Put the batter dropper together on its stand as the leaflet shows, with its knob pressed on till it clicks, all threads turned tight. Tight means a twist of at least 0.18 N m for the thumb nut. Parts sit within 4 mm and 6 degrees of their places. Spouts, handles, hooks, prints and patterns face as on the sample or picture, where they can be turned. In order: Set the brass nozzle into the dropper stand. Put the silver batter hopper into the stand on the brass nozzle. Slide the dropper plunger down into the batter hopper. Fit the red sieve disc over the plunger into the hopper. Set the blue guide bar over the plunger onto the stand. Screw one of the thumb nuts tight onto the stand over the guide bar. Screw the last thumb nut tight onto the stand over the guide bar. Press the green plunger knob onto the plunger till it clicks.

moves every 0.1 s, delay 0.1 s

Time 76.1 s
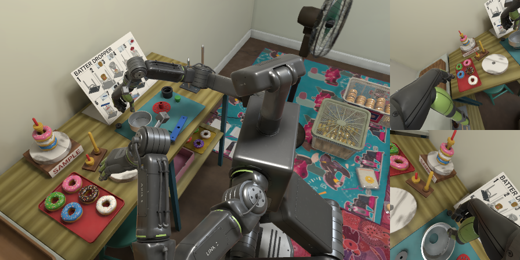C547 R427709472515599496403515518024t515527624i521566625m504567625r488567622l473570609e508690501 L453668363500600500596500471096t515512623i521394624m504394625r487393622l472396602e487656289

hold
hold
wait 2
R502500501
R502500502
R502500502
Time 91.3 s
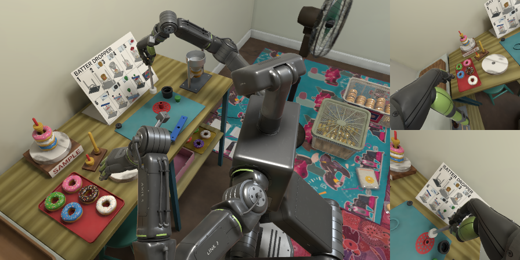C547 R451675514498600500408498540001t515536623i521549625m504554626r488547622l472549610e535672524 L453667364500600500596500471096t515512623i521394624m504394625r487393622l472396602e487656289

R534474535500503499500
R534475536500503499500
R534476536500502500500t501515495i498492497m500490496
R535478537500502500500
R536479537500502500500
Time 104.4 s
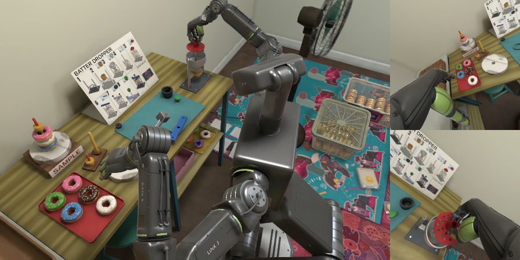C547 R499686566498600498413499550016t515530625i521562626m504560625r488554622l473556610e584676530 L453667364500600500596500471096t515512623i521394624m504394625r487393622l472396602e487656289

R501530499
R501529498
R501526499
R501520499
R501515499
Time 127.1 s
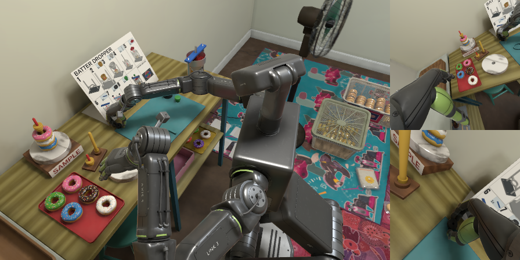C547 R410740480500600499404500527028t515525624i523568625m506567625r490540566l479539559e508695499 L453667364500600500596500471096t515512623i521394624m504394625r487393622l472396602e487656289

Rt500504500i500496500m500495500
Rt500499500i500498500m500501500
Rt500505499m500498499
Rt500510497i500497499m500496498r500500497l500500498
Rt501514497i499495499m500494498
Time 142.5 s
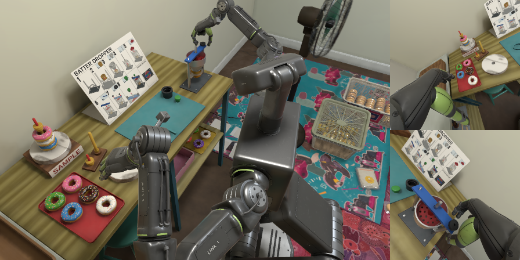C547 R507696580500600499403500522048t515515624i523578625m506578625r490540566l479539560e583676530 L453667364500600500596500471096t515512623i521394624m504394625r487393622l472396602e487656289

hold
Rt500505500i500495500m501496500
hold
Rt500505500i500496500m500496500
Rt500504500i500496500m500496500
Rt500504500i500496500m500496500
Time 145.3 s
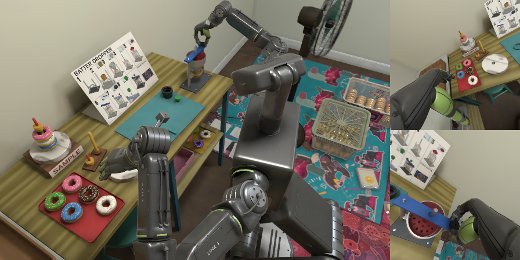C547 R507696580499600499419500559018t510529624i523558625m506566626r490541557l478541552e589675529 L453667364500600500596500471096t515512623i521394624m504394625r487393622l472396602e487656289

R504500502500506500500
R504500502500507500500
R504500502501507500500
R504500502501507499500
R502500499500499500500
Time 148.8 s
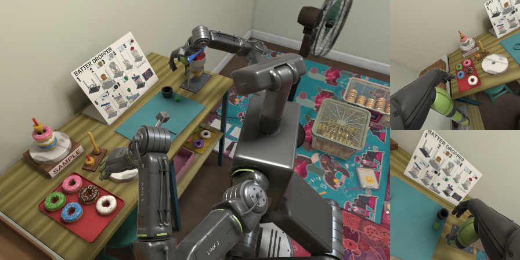C547 R481695517500600499419500559051t515514624i524580625m506580625r490540566l479539560e566680532 L453667364500600500596500471096t515512623i521394624m504394625r487393622l472396602e487656289

R482518451500496500500
R481519451500496500500
R482520451500497500500
R483521451500497500500
R482522452500496500500e457511479
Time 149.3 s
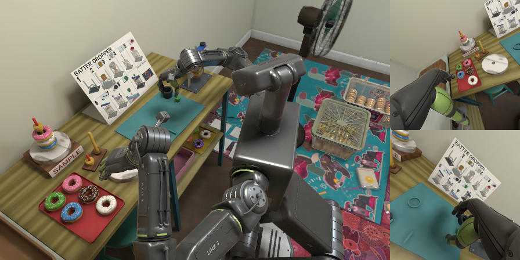C547 R470704491500600500415500553051t515514624i524580625m506580625r490540566l479539560e544685527 L453667364500600500596500471096t515512623i521394624m504394625r487393622l472396602e487656289

R482523452500496500500e459511477
R483523453499496500500e462513475
R484526454499496500500e465516473
R484528456500496500500e469516473
R486529462500497501500
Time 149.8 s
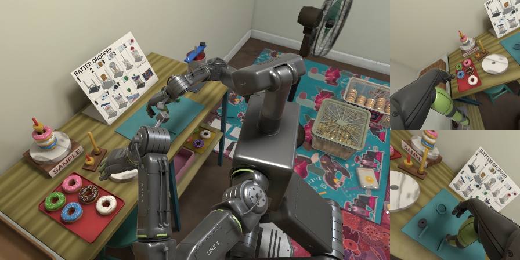C547 R460717466501600500412501547051t515514624i524580625m506580625r490540566l479539560e523692515 L453668364500600500596500471096t515512623i521394624m504394625r487393622l472396602e488656289

R491526473
R496521485
R499511494
R501503499500500500500
R501500500
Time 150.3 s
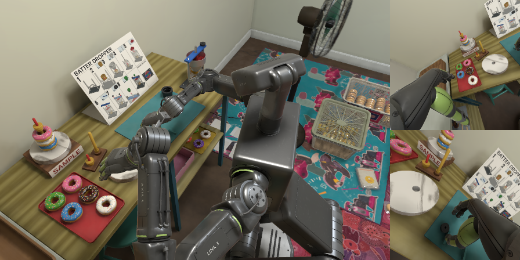C547 R455729453500600500411500545051t515514624i524580625m506580625r490540566l479539560e515698507 L453667364500600500596500471096t515512623i521394624m504394625r487393622l472396602e488656289

hold
R501503500t500505500i500495500m500495500
R502513500
R503521500t500505500i500495500m500495500
R503522501t500504500i500495500m500496500
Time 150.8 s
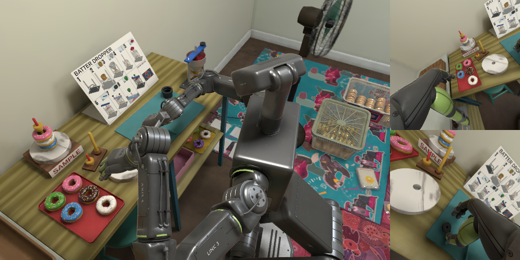C547 R455732453500600500411501545043t515518624i524575625m506575625r490540566l479539560e516699507 L453667364500600500596500471096t515512623i521394624m504394625r487393622l472396602e488656289

R502519501t500504500i500496500m500496500
R502513500t500504500i500496500m500496500
R502507500t500504500i500496500m500496500
R501503500t500504500i500496500m500496500
R501501500t500504500i500496500m500496500
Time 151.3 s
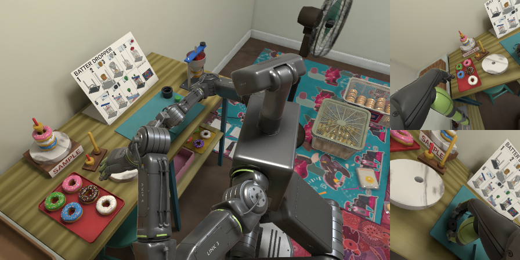C547 R455740453500600500411500545030t515523624i524569625m506569625r490540566l479539560e518704507 L453667364500600500596500471096t515512623i521394624m504394625r487393622l472396602e488656289

Rt500504500i500496500m500496500
Rt500504500i500496500m500496500
Rt500499500i499500500m500496500
Rt500503500i499499500m500499500
Rt501509498i499497499m500498499r500500499l500501498
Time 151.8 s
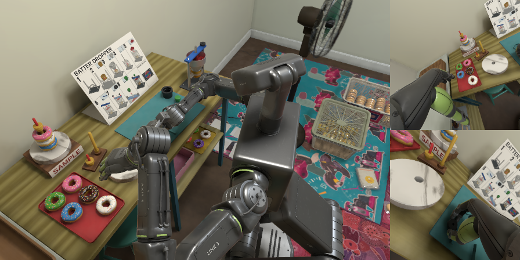C547 R455740453500600500411500545025t515525625i524565625m506564625r490540566l479539560e518704507 L453667364500600500596500471096t515512623i521394624m504394625r487393622l472396602e488656289

Rt501513497i500495499m500497499r500500497l501500497
Ri500494498m500496498l501501497
Rt500512497i499493498m500494498r500500497l501501497
Rr500500497
Rt501512497r500500497l500500498
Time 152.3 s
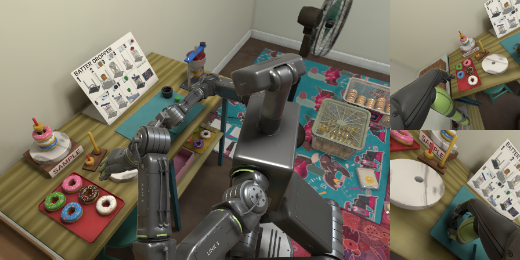C547 R455740453500600500411501545022t515528624i524565625m507565625r490540562l479540556e518704507 L453667364500600500596500471096t515512623i521394624m504394625r487393622l472396602e488656289

R502500501r500500497l500500498
Rl500500498
Rt501513497r500501497l500501498
Rm499494498l500501498
hold
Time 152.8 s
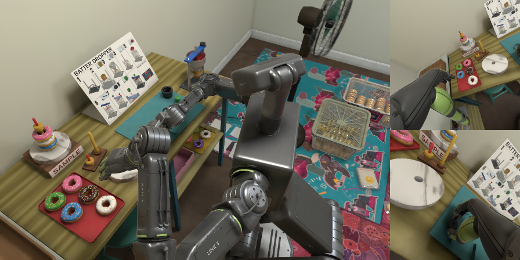C547 R455740453500600500411500545022t515528624i524565625m506565625r490541558l479541553e518704507 L453667364500600500596500471096t515512623i521394624m504394625r487393622l472396602e488656289

R501500501r499501499l500501499
R502491504
R504480508e500487506
R508472520500499500500i499492498r500502499
R512470533500498500500
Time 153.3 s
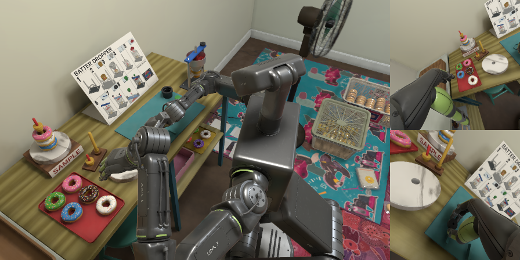C547 R456735456500600500410500545022t515528624i524565625m506564625r490542556l478542551e518701509 L453668363500600500596500471096t515512623i521394624m504394625r487393622l472396602e488656289

R516470543500497500500
R517472546500497500500
R518473547499497500500
R518474547500496500500
R518475547500496500500
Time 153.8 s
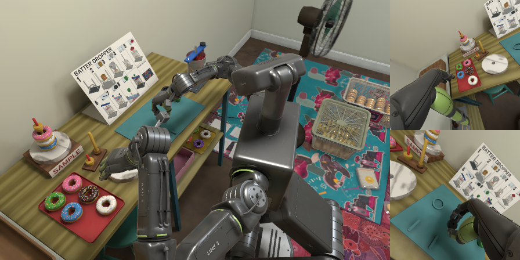C547 R465719479500600499408501540022t515528624i524565625m506564625r490543556l478542551e536692523 L453667364500600500596500471096t515512623i521394624m504394625r487393622l472396602e488656289

R518476548500496500500e541483515
R518476548500497500500e540483512
R517476548500497500500
R518478548500496500500
R518478549500496500500
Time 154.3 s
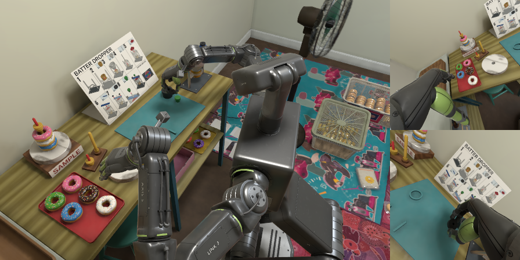C547 R474706504501600499406501533022t515528624i524565625m506564625r490543556l478542551e561683531 L453667364500600500596500471096t515512623i521394624m504394625r487393622l472396602e488656289

R518479549500497500500
R518479549500497500500
R518480549500496500500
R518481549501496500500
R518484548501497500500
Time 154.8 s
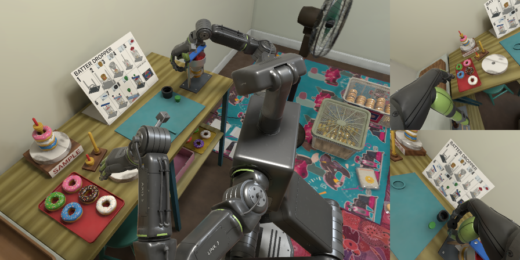C547 R483695530500600498404501526022t515528624i524565625m506564625r490543556l478542551e577678531 L453667364500600500596500471096t515512623i521394624m504394625r487393622l472396602e487656289

R518486546500497500500
R515492538
R511499528501499500500
R507503515
hold
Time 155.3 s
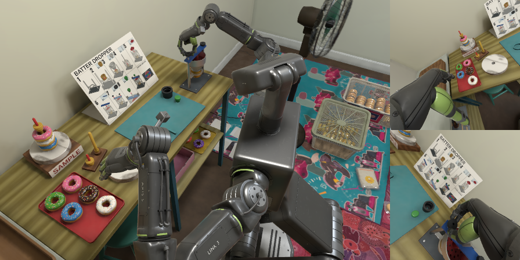C547 R491691551500600499403501523022t515528624i524565625m506564625r490543556l478542551e581677531 L453667364500600500596500471096t515512623i521394624m504394625r487393622l472396602e487656289

hold
hold
hold
R501500499t500513496i499493498m501493497
hold
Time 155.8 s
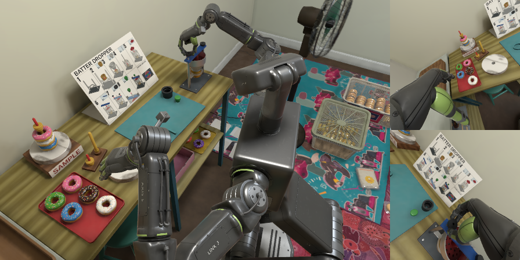C547 R491691551500600499403501523022t515528624i524565625m506564625r490543556l478542551e581677531 L453667364500600500596500471096t515512623i521394624m504394625r487393622l472396602e487656289

R500500498
hold
hold
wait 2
R501503499
R501505499
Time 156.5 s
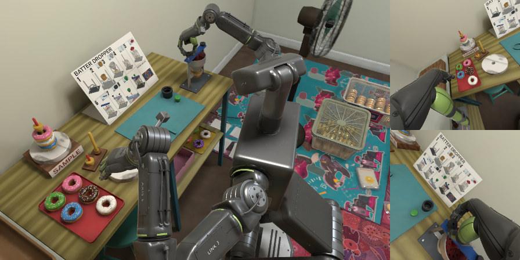C547 R491691551500600499403501523022t515527624i524564625m507564625r490543556l478542551e581677531 L453667364500600500596500471096t515512623i521394624m504394625r487393622l472396602e487656289

R501506499
R501506499
R501506499
R502506499
R502506499
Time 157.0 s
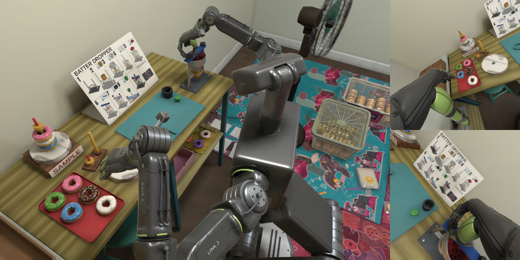C547 R490694551500600499403501523022t515527624i524564625m507564625r490543556l478542551e582677530 L453667364500600500596500471096t515512623i521394624m504394625r487393622l472396602e487656289

R502505500t502513497
R501500499
hold
hold
hold
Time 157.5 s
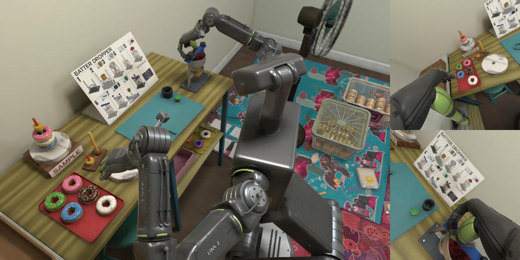C547 R490695551500600499403501523022t515527624i524564625m507564625r490543556l478542551e583677530 L453667364500600500596500471096t515512623i521394624m504394625r487393622l472396602e487656289

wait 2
R499501501t501510498i499495499m499496499
R497502501t500503500i500498500m500498500
R493503502t500499500i500501500m500502500
R490504501t500498499i500504500m501505500
R486504496t500499499i500507500m500507500
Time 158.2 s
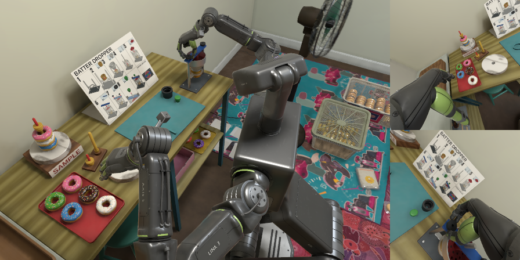C547 R489695551500600499403501523028t516520625i524564625m507564625r490543556l478542551e581678531 L454667364500600500596500471096t515512623i521394624m504394625r487393622l472396602e487656289

R484504491t500495499i500513500m500513500r500498504l501498503
R481503492r500499503l500499503
R480503500t500504499r500498506l500498505
R484502510t498509499r500500504l500499503
R492502518t495511500m499501501r500500504l500500503
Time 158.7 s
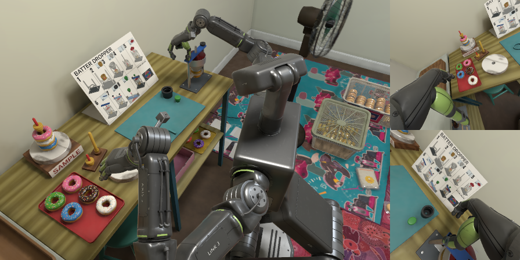C547 R480696549501600499403501523054t521508624i524578625m507578625r490541561l478540556e572680531 L453667363500600500596500471096t515512623i521394624m504394625r487393622l472396602e487656289

R504501520t491508500r500500502l501500502
R514501517t490502500r500500502
R521501508t492496500r500500502l500500501
R522501498t496493501l500500501
R517500489t500492501r500499501
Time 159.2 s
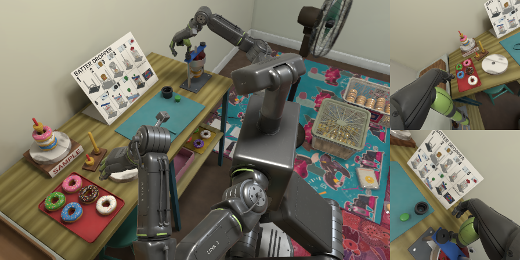C547 R483696557500600499403501523042t511521623i524578625m506579626r490541565l478540558e572680532 L453667364500600500596500471096t515512623i521394624m504394625r487393622l472396602e487656289

R509500483t502493501r500499501
R499500481t503495501
R490500484t505498501
R483500491t506502500
R480500500t506507500
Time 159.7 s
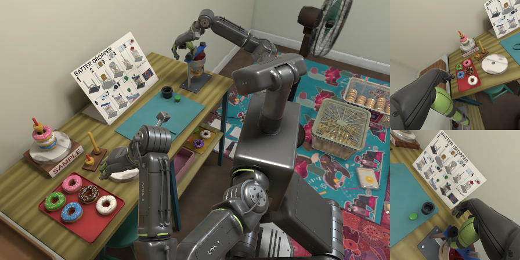C547 R484696549501600499403501523057t512506625i524578625m506579626r490540566l478540559e577679531 L453667364500600500596500471096t515512623i521394624m504394625r487393622l472396602e487656289

R484500510t503511500
R491500518t498513500
R503500520t493510499
R513501517t491504499
R521501509500500500500t492498500
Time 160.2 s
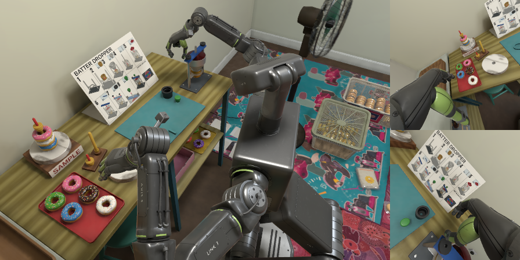C547 R479696555500600499403500523040t519523624i524578625m506579626r490540566l478540559e569680531 L453668364500600500596500471096t515512623i521394624m504394625r487393622l472396602e488656289

R523501499t494493501
R518500489t498490501
R510500483t501490501
R499500481t504492501
R490500484t506496501
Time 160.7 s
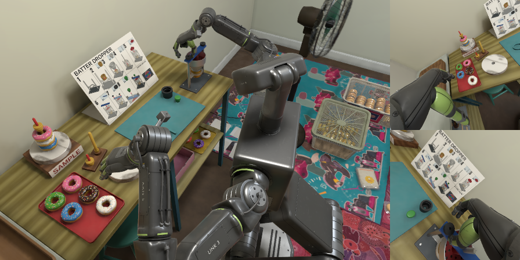C547 R487696552500600499403501523050t509514624i524578625m506579626r490540566l478540559e578679531 L453667364500600500596500471096t515512623i521394624m504394625r487393622l472396602e487656289

R483500492t507500500
R480500500t506506500
R484500510t503510500
R492500517t498512500
R503500520t493510500
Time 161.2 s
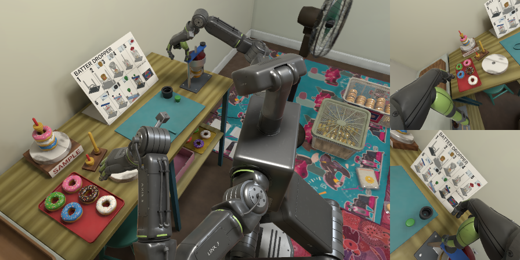C547 R478696551501600498403501523052t524512624i524578625m506579626r490540566l478540559e570681532 L453668363500600500596500471096t515512623i521394624m504394625r487393622l472396602e487656289

R513501518t491504500
R521501510t491499500
R523501500t493493500
R518501489t497490501
R512500483t500490501
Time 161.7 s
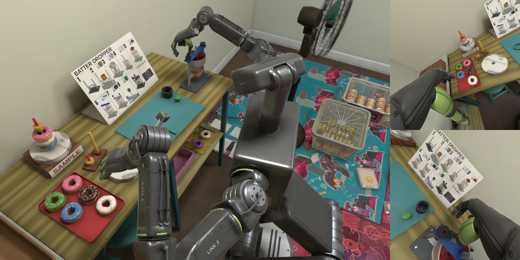C547 R485696556500600499403501523041t510522623i524578625m506579626r490540566l478540559e574680531 L453667364500600500596500471096t515512623i521394624m504394625r487393622l472396602e487656289

R505500487t504492501
Rt506495500
Rt506498500
Rt505500500
R501499498t504502500
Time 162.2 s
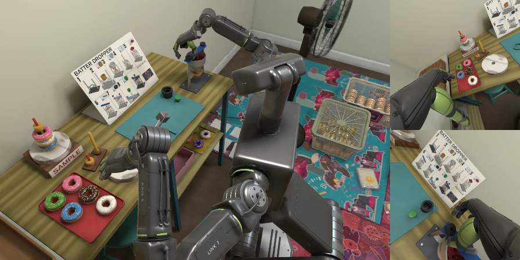C547 R487696552501600499403501523053t514511624i524578625m506579626r490540566l478540559e579679531 L453667364500600500596500471096t515512623i521394624m504394625r487393622l472396602e487656289

R496498493t502503500
R489498488t501503500
R483499492t501505500e476503502
R481500500t500507500
R485500510t498509500
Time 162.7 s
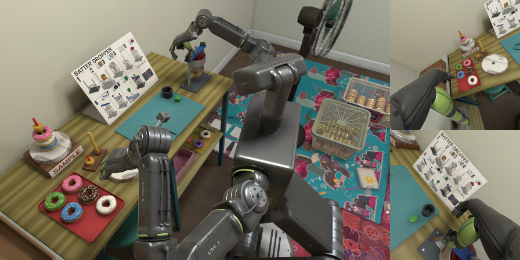C547 R482696549501600498403501523055t520508624i524578625m506579626r490540566l478540559e575679531 L453667364500600500596500471096t515512623i521394624m504394625r487393622l472396602e487656289

R492500516t495509500
R503500519t493506500
R513500517t492502500
R519500508t495498500
R521501499t497495500
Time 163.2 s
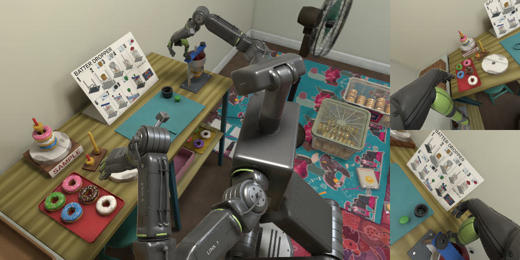C547 R481696557500600499403501523041t514522624i524578625m506579626r490540566l478540559e570680532 L453667364500600500596500471096t515512623i521394624m504394625r487393622l472396602e487656289

R518501489t499493500
R512500483t502491501
R501500481t505492501
R491499481t508494501
R483500488t508499501
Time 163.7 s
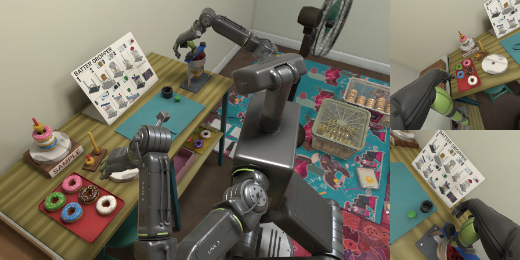C547 R486696551501600499403501523053t508511624i524578625m506579626r490540566l478540559e578678531 L454667364500600500596500471096t515512623i521394624m504394625r487393622l472396602e487656289

R480500497t509504501
R481500505t509511501
R486500511t509519501
R493499514t505527500
R499498515t500534499
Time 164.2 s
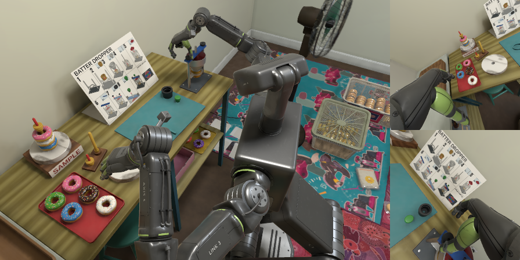C547 R481696553502600498403502523072t522491623i524578625m506579626r490540566l478540559e570680532 L454667364499600500596501470096t515512623i521394624m504394625r487393622l472396602e487656289

R498492511t497538498
R498485505t494541497
R507483496t491543496
R520493486t491521497
R527500484t494492502
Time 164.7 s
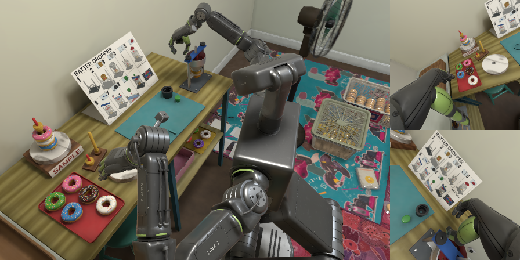C547 R483692554501600499403501523031t521532621i524578625m506579626r490540566l478540559e570679532 L452668364500600500596500471096t515512623i521394624m504394625r487393622l472396602e487656289

R523506487t496483504
R512511492
R503512497t499493501
R500508499t500497500
hold
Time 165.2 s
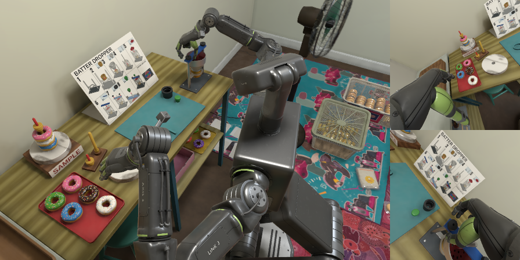C547 R490695550501600499403501523047t515516624i524578625m506579626r490540566l478540559e582677530 L453667364500600500596500471096t515512623i521394624m504394625r487393622l472396602e487656289

R502500499t500499500
hold
Rt500505500i500495500m500494500
hold
Rt500505500i500495500m500494500
